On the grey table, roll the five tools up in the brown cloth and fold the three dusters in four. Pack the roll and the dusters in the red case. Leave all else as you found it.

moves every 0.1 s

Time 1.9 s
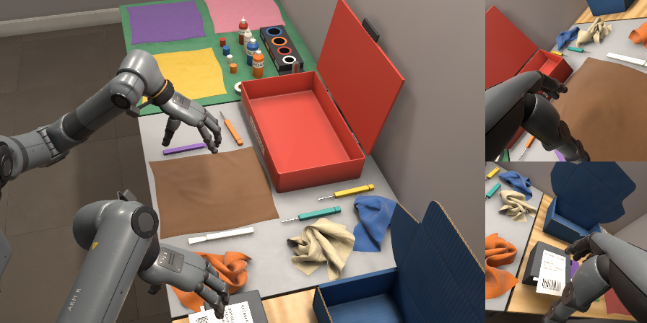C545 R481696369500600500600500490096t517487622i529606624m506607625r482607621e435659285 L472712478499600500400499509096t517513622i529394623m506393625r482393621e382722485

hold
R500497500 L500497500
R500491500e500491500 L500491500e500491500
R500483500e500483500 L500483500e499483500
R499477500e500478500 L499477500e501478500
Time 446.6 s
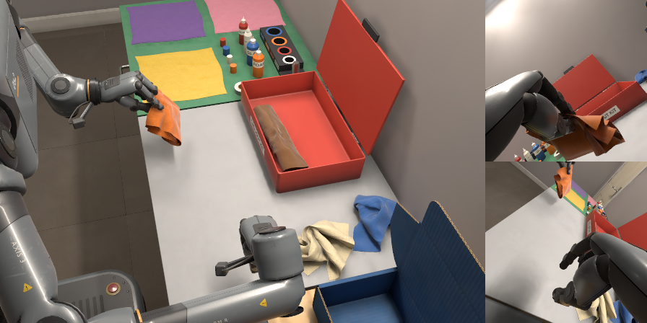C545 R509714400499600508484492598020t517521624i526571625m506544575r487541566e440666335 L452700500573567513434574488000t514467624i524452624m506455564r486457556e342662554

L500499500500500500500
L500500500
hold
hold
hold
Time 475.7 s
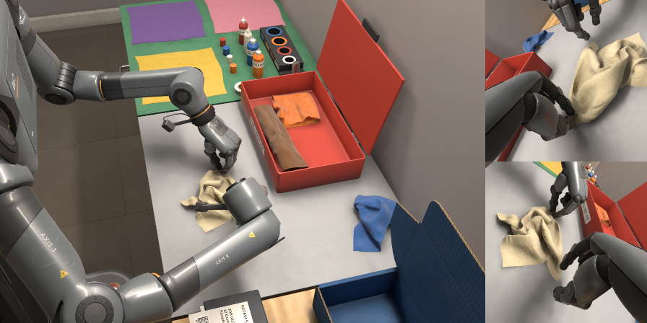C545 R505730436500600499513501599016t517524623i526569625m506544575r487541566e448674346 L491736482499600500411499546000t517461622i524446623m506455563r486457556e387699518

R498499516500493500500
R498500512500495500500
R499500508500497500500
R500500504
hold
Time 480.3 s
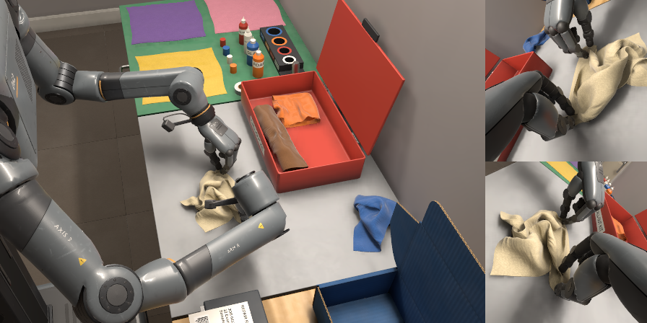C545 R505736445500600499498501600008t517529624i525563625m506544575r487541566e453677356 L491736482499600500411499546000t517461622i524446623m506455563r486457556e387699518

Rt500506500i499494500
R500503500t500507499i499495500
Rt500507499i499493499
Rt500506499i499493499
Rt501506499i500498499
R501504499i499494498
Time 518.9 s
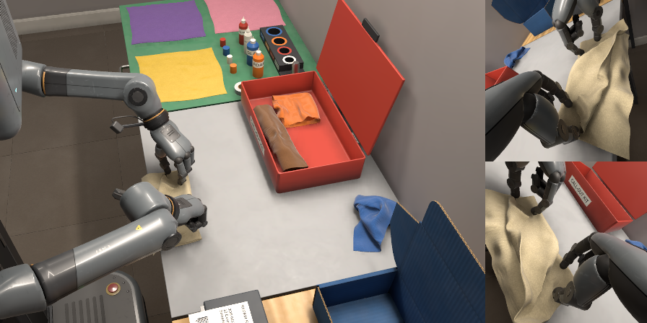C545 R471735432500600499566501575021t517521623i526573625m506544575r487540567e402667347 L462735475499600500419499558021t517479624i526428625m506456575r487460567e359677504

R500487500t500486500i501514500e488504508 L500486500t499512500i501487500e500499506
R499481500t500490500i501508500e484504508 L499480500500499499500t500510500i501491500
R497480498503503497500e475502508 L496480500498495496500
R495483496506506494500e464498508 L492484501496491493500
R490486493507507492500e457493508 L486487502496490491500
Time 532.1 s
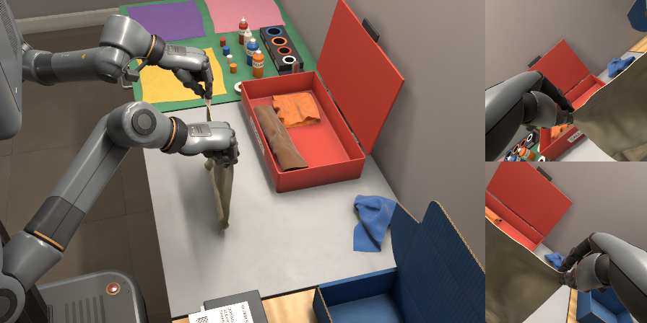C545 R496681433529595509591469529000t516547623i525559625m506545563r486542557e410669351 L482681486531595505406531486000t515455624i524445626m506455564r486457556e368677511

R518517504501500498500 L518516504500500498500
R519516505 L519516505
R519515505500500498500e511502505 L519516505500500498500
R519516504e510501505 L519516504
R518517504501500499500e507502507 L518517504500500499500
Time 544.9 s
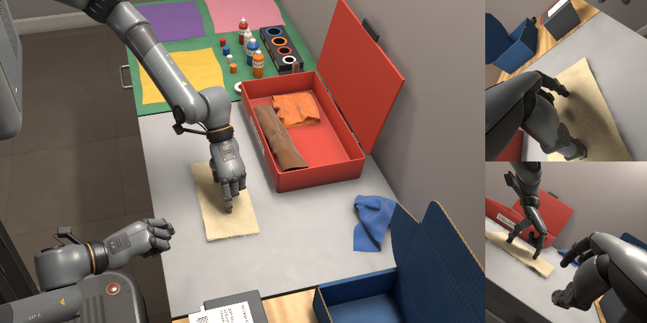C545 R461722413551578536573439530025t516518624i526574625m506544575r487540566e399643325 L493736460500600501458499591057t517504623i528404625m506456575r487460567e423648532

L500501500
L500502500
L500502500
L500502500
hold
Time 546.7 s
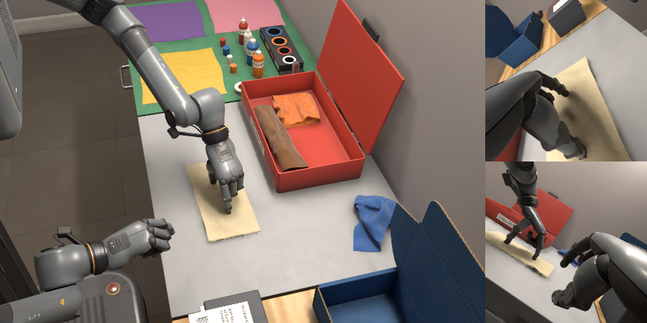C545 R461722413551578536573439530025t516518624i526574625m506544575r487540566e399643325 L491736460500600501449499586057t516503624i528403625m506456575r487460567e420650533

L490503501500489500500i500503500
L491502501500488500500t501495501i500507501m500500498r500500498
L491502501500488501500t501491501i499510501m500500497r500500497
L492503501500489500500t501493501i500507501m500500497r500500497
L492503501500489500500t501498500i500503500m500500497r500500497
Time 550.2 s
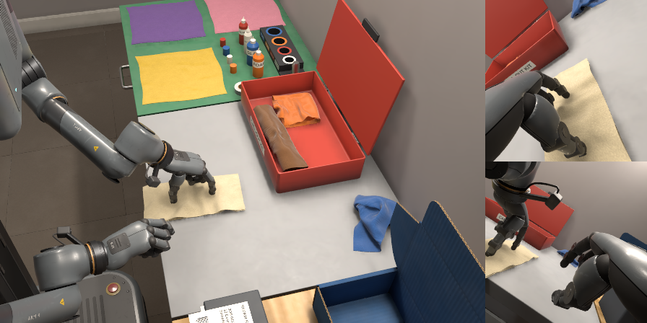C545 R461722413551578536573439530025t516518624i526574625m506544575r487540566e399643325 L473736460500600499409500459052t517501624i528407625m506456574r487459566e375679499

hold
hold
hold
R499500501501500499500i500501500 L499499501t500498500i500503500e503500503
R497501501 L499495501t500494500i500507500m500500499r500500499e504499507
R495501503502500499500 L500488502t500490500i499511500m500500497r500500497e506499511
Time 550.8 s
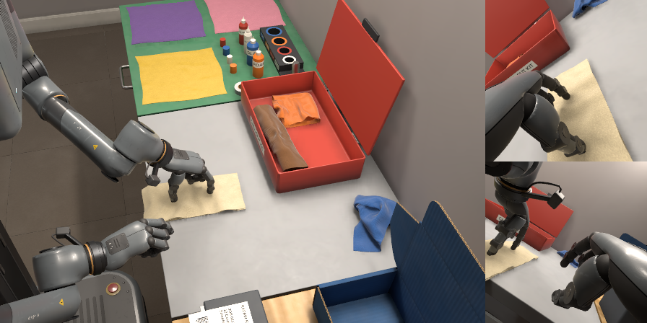C545 R460722414552577537573438529025t516518624i526575625m506544575r487540566e399643325 L473735461500600499409499459046t517497624i527412625m506456573r487459565e376679501

R492502505503501498500 L499481503500500499500t500491500i499509500e506498516
R489503507504501497500 L495480504500502495500t500491500i499509500m500500497r500500497e495497520
R490503507503500497500 L493485505499504493500t500501500i500501500m500500504r500500503
R495501504 Lt500497500i500504500
R499500501501500500500 L499499500t500503499i500501499
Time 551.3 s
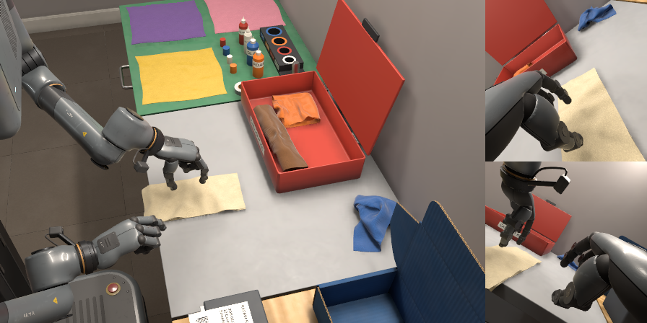C545 R456723416555573540570433526025t516518624i526575625m506544575r487540566e398646327 L471727462507600498408506462033t517489624i526422625m506456575r487459566e374678509

Lt500498499i500506499m500499500
Lt499500500i500503500m500499500
Lt500495500m500500501
Lt500495500m500500501
Lt500495500
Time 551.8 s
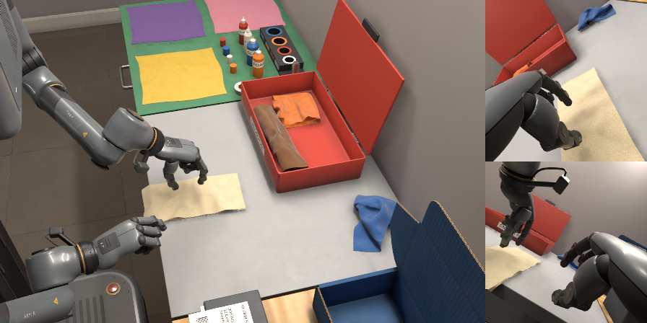C545 R456723416555573540570434525025t516518624i526575625m506544575r487540566e398646327 L471727462506600499408505462028t517485624i526425625m506456575r487459566e374678508

R499500501 L498499500500501499500t500498500i500503500m500500499
R498501502501500499500 L496497501500501498500t500498500i500499500
R496502504502500498500 L491495503499502495500i500499500
R493502506503500497500 L485492505498504492500
R491503508503500497500 L480490507498506490500
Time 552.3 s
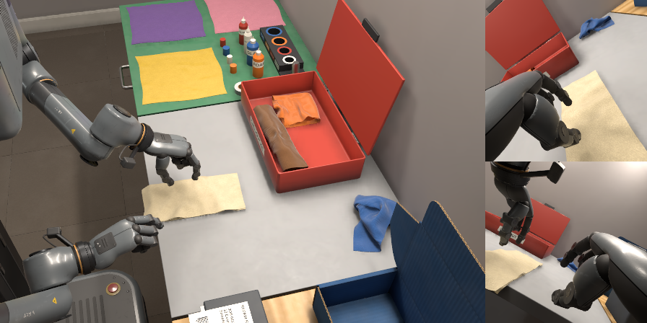C545 R454724418557570543568430523025t516518624i526575625m506544575r487540566e397648328 L467724464516599497407514466026t517483624i526425625m506456574r487459566e368677513

R490504510504500496500 L478490507498507489500
R490505510504501496500 L477492505498507488500
R491506510504501496500 L478495504498507488500
R491507510504500496500 L478499502498505487500e477485519
R492507510504499496500 L478502501498504486500
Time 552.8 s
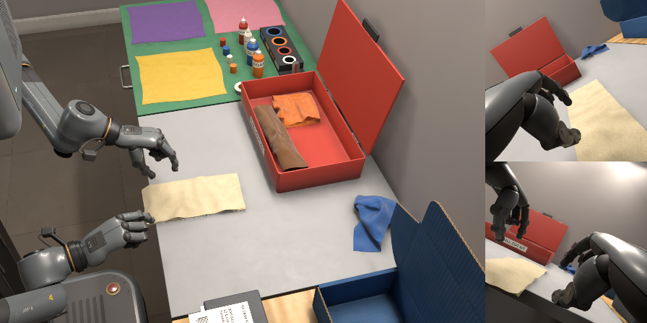C545 R449727424563562548562424517025t516518624i526575625m506544575r487540566e395655334 L455721466538592491409535476026t517483624i526425625m506456574r487459566e353670525

R493507509503499496500 L477505500499503486500
R493509509502499496500 L477506500499503486500
R493510510502499496500 L477507500498503486500
R493510511502499496500 L478509499498503487500
R493511510502499496500 L480510499499503487500
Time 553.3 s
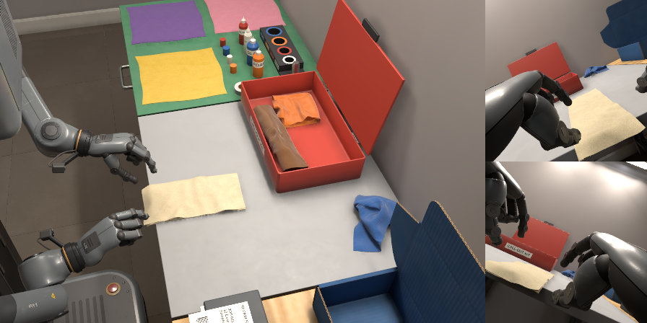C545 R445732430566554552556418514025t516518624i526575625m506544575r487540566e395662341 L443724465560579486420557481026t517483624i526425625m506456574r487459566e346664531

R494512509501498496500 L483510499499503486500
R495512509501498496500 L487511498499502486500
R495512509502499496500 L489513498500502486500
R496512508502499496500 L491516498501502486500
R496511508502499496500 L493520497502502486500
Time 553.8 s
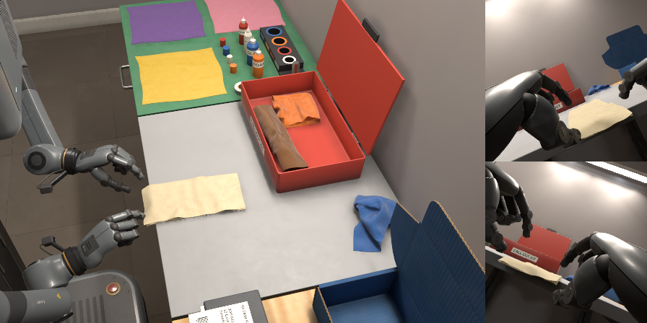C545 R442738435569546555548413512025t516518624i526575625m506544575r487540566e397668351 L437731464579560484438577484026t517483624i526425625m506456574r487459566e352666530

R499509508502499497500 L495523497502501486500
R501508508501499498500 L495524497502501487500
R504506507 L500521499502501490500
R507504507e510504507 L505516501502501494500
R507503505e510503504 L508510502501500497500
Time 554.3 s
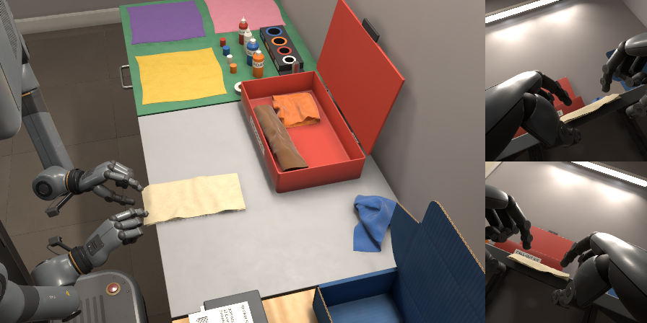C545 R444741439570543557545412511025t516518624i526575625m506544575r487540566e400672357 L437741463589544484454588488026t517483624i526425625m506456574r487459566e361674519

R505502503 L507506502
R502501501 L505503502
hold
L500500500
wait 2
R501500500 L501500500
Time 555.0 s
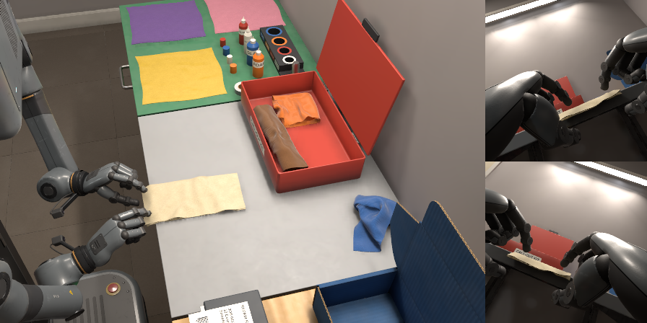C545 R445742439570544557546412512025t516518624i526575625m506544575r487540566e401673358 L439742464589544484455588488026t517483624i526425625m506456574r487459566e363675517

R503500500 L502500501
R506500501 L505499503
R509500502 L508499504
R510498502 L510499504
R510497502 L510497503
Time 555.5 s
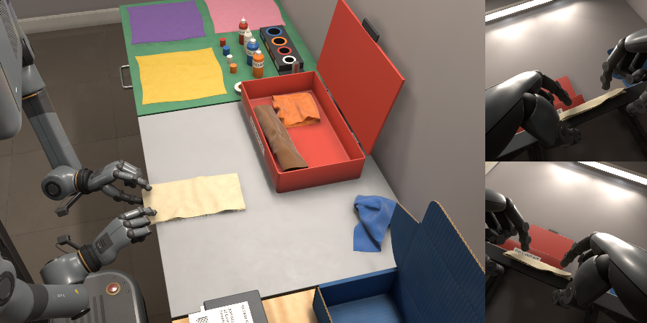C545 R449741440570544557546412511025t516518624i526575625m506544575r487540566e403673358 L442742465589544484454588488026t517483624i526425625m506456574r487459566e364675518

R507497502 L508496502
R504497501 L504497501
R502498500 L501499501
R501499500
hold
L500500500
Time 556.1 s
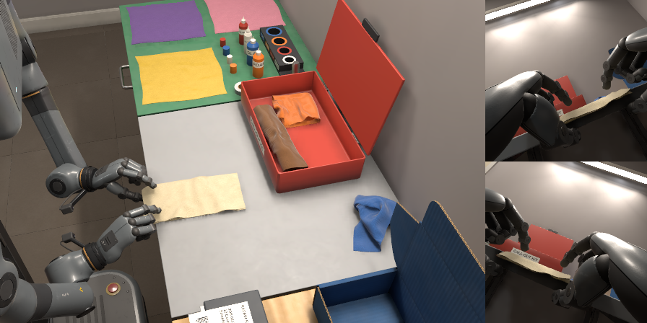C545 R451740441570544557546412512025t516518624i526575625m506544575r487540566e404673358 L444740466589544484454588488026t517483624i526425625m506456574r487459566e365675519

Rt500502500i500498500 Lt500499500i500502500
R500499500t500506500i499494500 L500498500t500495500i500505500
R500497500 L500497500i500506500
R499496500t500506500i499494500 L499497500t500495500i500506500
R499496500t500505500i499494500 L499496500t500496500i500506500
R499497500t500505500i499494500 L499496499t500496500i500506500
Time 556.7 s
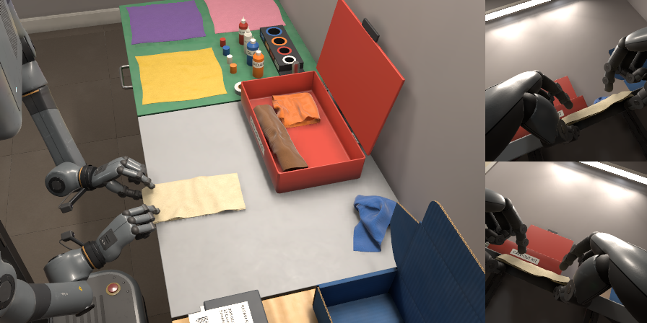C545 R451739441570544557546412511014t517525624i525567625m506544575r487540566e404672356 L444739466589544484454588488016t517477624i525433625m506456574r487459566e364674521

R499497499t500505500i499494500 L499497499t500496500i500506500
R499497500t500506500i499494500 L499497500t500496500i500506500
R499497500t500506500i499494500 L499497500t500496500i500506500
R498497500t500506500i499493500 L499497500t500495500i500506500
R498497500t500506499i499493499 L499497500t500495500i500506500
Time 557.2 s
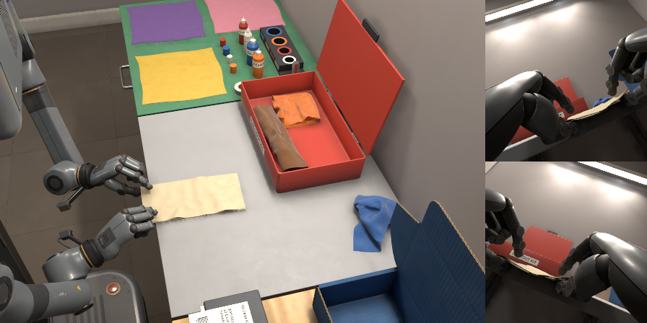C545 R450737440570544557546412512001t517534624i524558626m506544575r487540566e403671355 L444737466589544484454588488005t517471624i524442625m506456574r487459566e363673522

Rt500506499i499493499 L499499500t500495500i500507500
R499501499t500505500i499494499 L499501500t500495500i500507499
R499502499t500504500i499495499 L499502499t499495500i499507498
R499502500t500506500i499494499 L499502499t500495500
R499502500t501508499 L499502500t500494500i500504499
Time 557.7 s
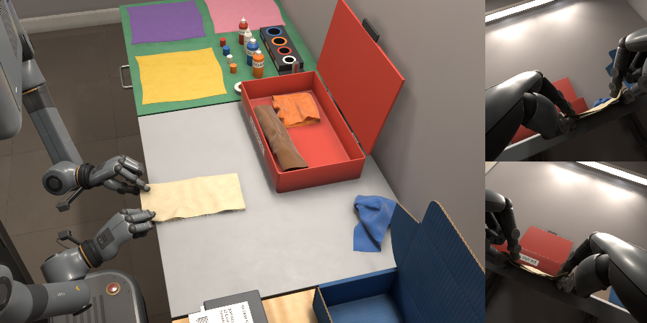C545 R450738440570544557546412512000t516538625i524553626m506544575r487540566e403671355 L443738465589544484454588488000t516465624i524449625m506456574r487459566e363674521

R498503500t501506498i500495498 L498502500t501493499i500502499
R498503500t502511497i499490497m500500499r500500499 L498503500t500492499i500501500
R499502500t502516495i499486495m500500497r500500497 L499503500t501495499i500504499
R499502500i499486494 L500502500t501492497i499509497m500500499r500500499
Ri499485494m500500497r500500497 L500501500t502488496i499514495m500500497r500500497
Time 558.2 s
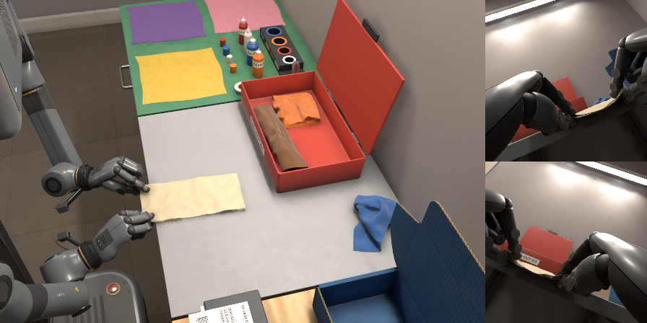C545 R449739440570543557546412511000t515539624i524553626m506544572r487540564e403672356 L442739465589543484455588488000t516462625i524447626m506456574r487459566e364674521

Rt503515495m500500497r500500497 L500501500t502485495i499515494
Rm500500497r500500497 Lm500500497r500500497
Rm500500497r500500497 Lm500500497r500500497
Rm500500497r500500497 Lm500500497r500500497
Rm500500497 Lm500500497r500500497
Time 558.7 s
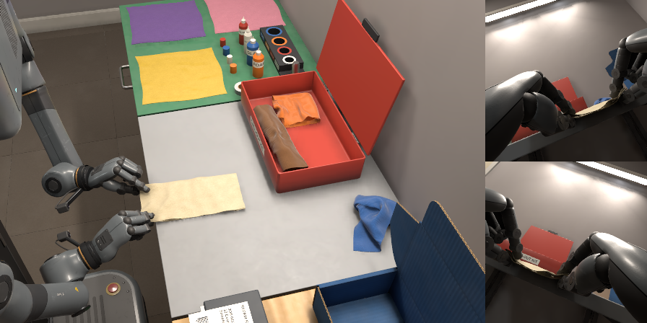C545 R449739440570544557546412511000t515540624i524553626m506544568r487540559e403672356 L442739465589543484455588488000t516461624i524446626m506456569r487459561e364674520

Rm500500497r500501498 Lm500500497r500500497
Rm500500497 Lm500500497
Rm500501498r500501499 Lm500500497r500499498
Rr500501499 Lm500500497
R501498499r500501499 L500499500500500501500m500499498r500499499
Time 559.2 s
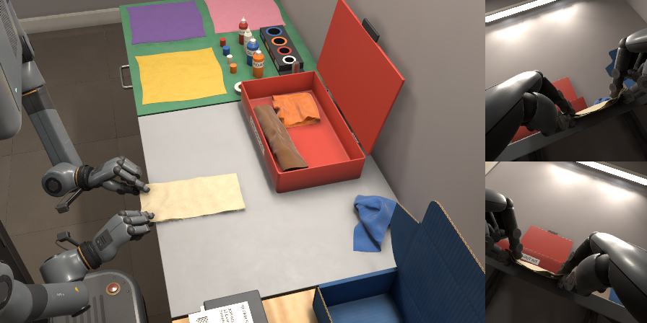C545 R449739440570544557546412511000t515540624i524553626m506545564r487542557e403672356 L442739465589543484455588488000t516461624i524446626m506456564r487458558e364674520

R501494499499500502500r500501499 L500495500500500502500r500499499
R501487500499500504500 L501488501499500505500
R502479501499500506500 L502479501498500507500
R505472501498500508500 L504472502498500508500
R508469502498500509500 L507469503498500508500
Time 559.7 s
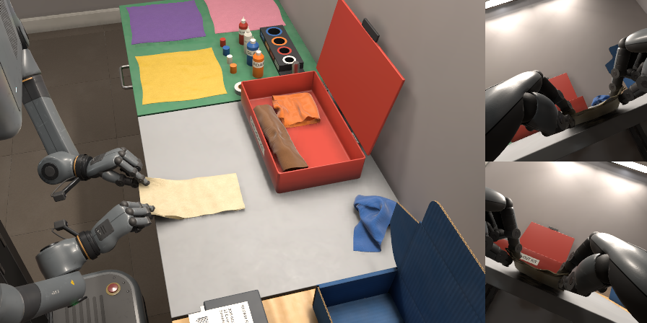C545 R450730440565552555554417514000t515539624i524553626m506545564r486543556e402667347 L443730466584552483446583486000t516461624i524447626m506455563r486457557e359669529

R512468503498500509500e495483478 L511468503498500509500
R514469503498500508500 L514469503498501509500
R515469503498500508500 L515469504498500508500
R516469504498500508500 L515470504498500508500e490490509
R516470504498500509500 L516470504498500508500
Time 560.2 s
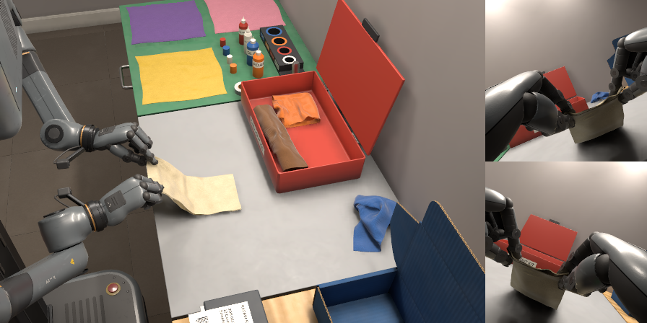C545 R457714442555564553567428517000t515539624i524553626m506545564r486543556e400658337 L451714467574565480433572483000t516461624i524447626m506455563r486457557e353662537

R516470503498500509500 L516470504498500508500
R516471503498500508500 L516470505498500509500
R518471504498501508500 L517471505497500509500
R519471504498501509500 L519471505498499508500
R519471504498500509500 L519471505498499508500e506502501
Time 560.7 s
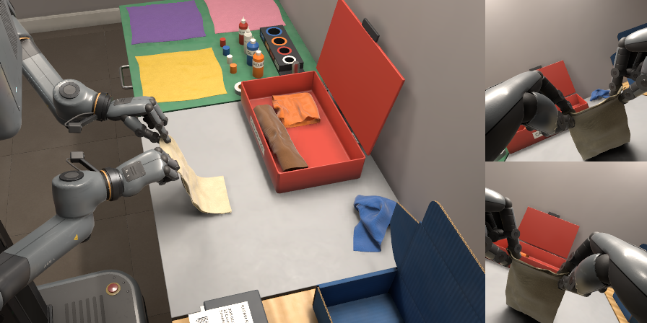C545 R466698445543575550579442520000t515539624i524553626m506545564r486543556e396656335 L460698470562575477421558480000t516461624i524447626m506455563r486457557e350660539

R519472504498500509500 L519472505498500509500e514501506
R520473505497501509500 L520473506498500509500e521500508
R521474505497501509500e535501499 L521474506498500509500e526499509
R521475505497500509500e540497499 L521474506498500509500e531498510
R520477504498500508500e538497501 L519477505498499509500e531497510
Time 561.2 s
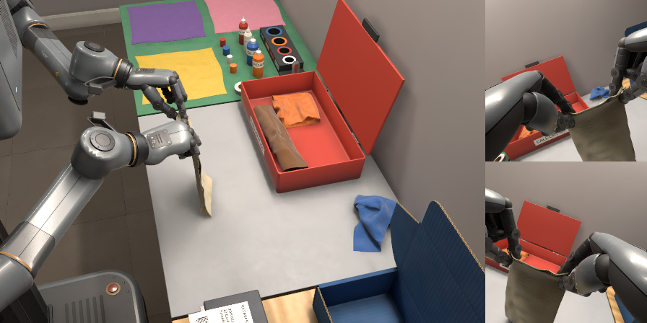C545 R477683447529584546587457522000t515539624i524553626m506545564r486543556e410657336 L471683473548583473413543478000t516461624i524447625m506455563r486457557e362660543

R517480504498500507500 L517480504499499508500
R512484503498500506500 L513484503499500505500
R508490502499500504500 L508489502499500503500
R504495501 L503495501500500502500
hold
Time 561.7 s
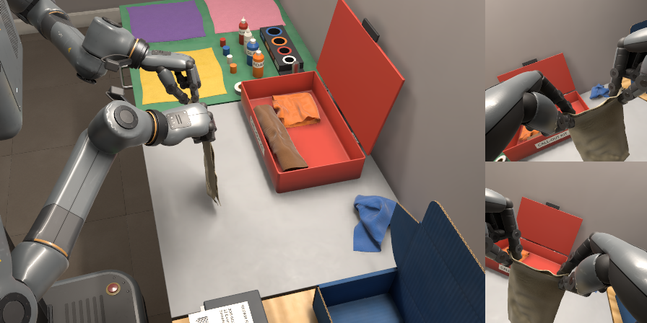C545 R483676449521587545591466524000t514539624i524553626m506545564r486543556e422655337 L476676474540587471409534477000t516461624i524448625m506455563r486457557e373658546

hold
hold
hold
hold
hold
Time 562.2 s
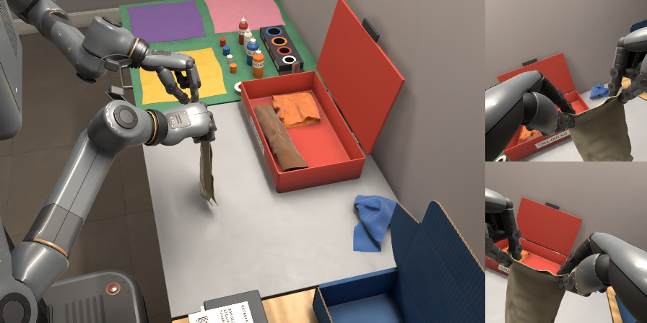C545 R483676449522587545591465524000t514539624i524553626m506545564r486543556e422656337 L476676474540587472409534477000t516461624i524448625m506455563r486457557e373658546

hold
hold
hold
hold
hold
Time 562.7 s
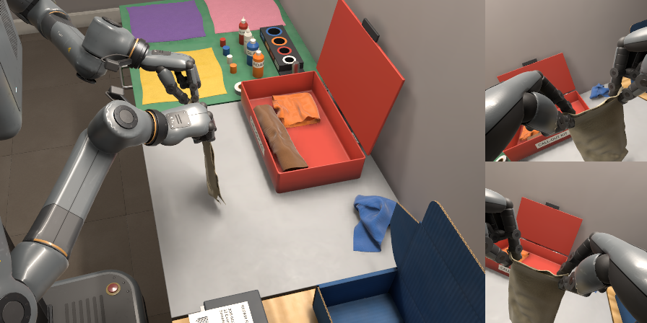C545 R483676449522587545591465524000t514539624i524553626m506545564r486543556e422656337 L476676474540587472409534477000t516461624i524448625m506455563r486457557e373658546

hold
hold
hold
hold
hold
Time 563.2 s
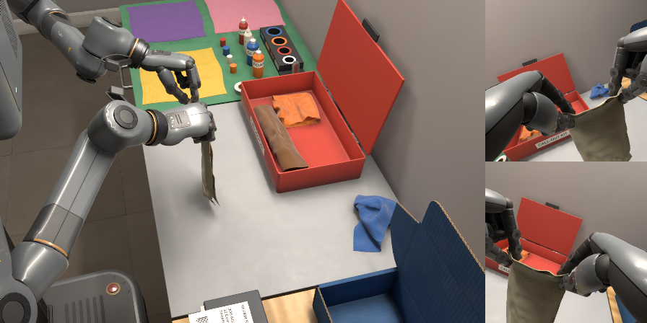C545 R483676449522587545591465523000t514539624i524553626m506545564r486543556e422656337 L476676474540587472409534477000t516461624i524448625m506455563r486457557e373658546

hold
hold
hold
hold
hold
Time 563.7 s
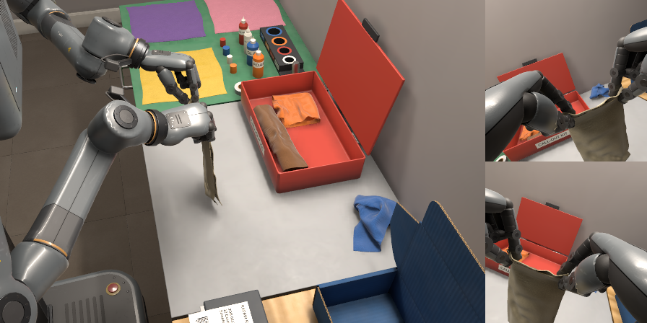C545 R483676449522587545591465524000t514539624i524553626m506545564r486543556e422656337 L476676474540587472409534477000t516461624i524448625m506455563r486457557e373658546

hold
hold
hold
R503500500 L503500501
R508501500 L508501501
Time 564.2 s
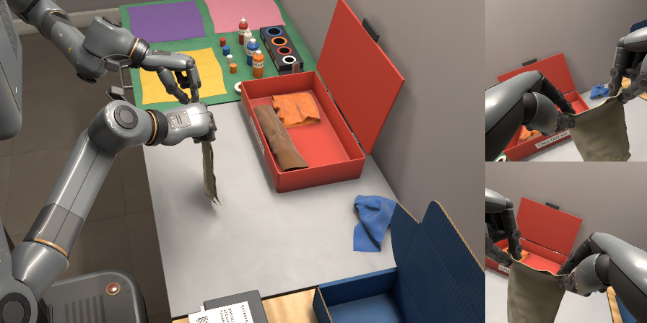C545 R483676449522587545591465523000t514539624i524553626m506545564r486543556e422656337 L477676474540587472409534477000t516461624i524448625m506455563r486457557e373658546

R515503500 L515504501
R522506500 L522506501
R527510500 L527509501
R529512501 L529512501e520502495
R528515500 L528515501500500499500e518503494
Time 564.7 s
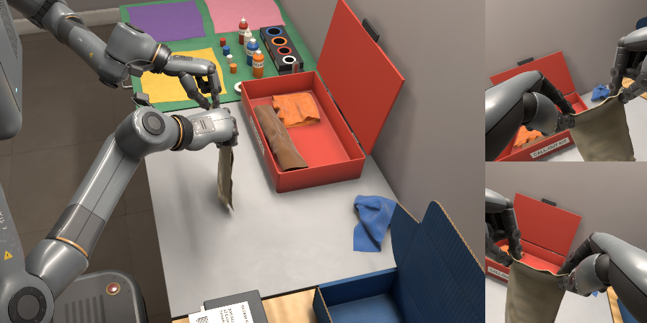C545 R495680450521587545591466524000t514539624i524553626m506545564r486543556e427656340 L489680475540587472409534477000t516461624i524448625m506455563r486457557e382660544

R526518500500500499500 L526518500e515505491
R524521500 L524521500500500499500e512506489
R523523500500501499500 L523523500e511506489
R522524500 L522524500500500499500e510506489
R521524500500500499500 L521525501e509507488
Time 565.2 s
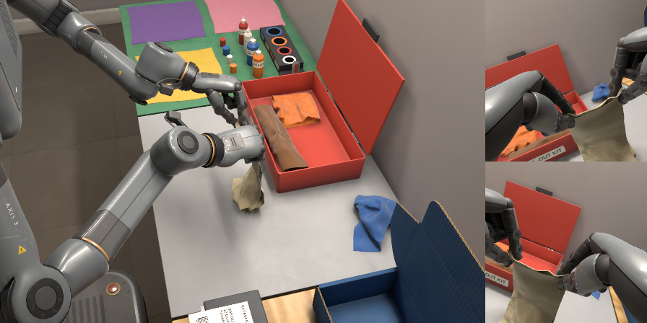C545 R509692450523587544591465523000t514539624i524553626m506545564r486543556e431659345 L503692475541587472409535477000t516461624i524448625m506455563r486457557e390663538

R520525501 L520525501500500499500e508507487
R519526501500500499500 L518525501500500498500e508507486
R516524501 L515524501
R513520500501500499500 L512522501
R508514500 L509515501
